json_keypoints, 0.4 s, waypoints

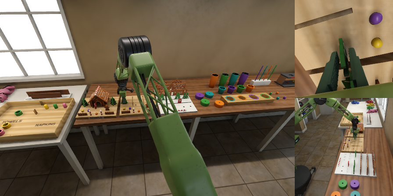R 955 286 31, 0 0 -100, -100 0 0, 22. Base. Camera 27 185 757, 80 -9 -60, -11 -99 0
{"arm": {"points": [955.8, 286.2, 151.3, 976.2, 285.9, 31.2, 934.6, 285.9, 31.4]}, "base": [0.0, 0.0, 0.000]}

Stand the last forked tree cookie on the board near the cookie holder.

{"arm": {"points": [955.4, 286.0, 159.3, 976.2, 286.1, 39.3, 934.6, 285.7, 39.3]}, "base": [0.0, -0.5, 0.000]}
